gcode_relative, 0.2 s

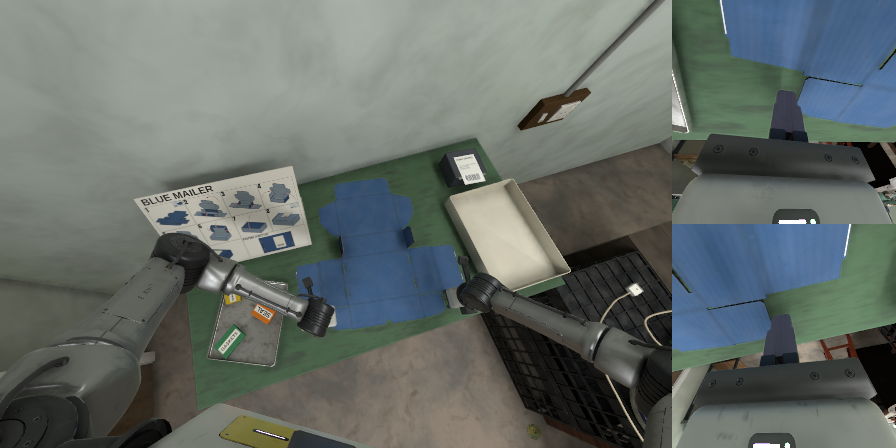R 376 -323 36, 0 0 -100, 36 -93 0, 0. L 225 65 36, 0 0 -100, 36 -93 0, 0. Base. Head 13 69. Camera 214 13 883, 35 8 -93, 23 -97 0

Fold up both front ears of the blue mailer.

T1 G91 G1 X-1.3 Y1.6 Z-10.4
T2 G91 G1 X0.8 Y-4.0 Z-10.4
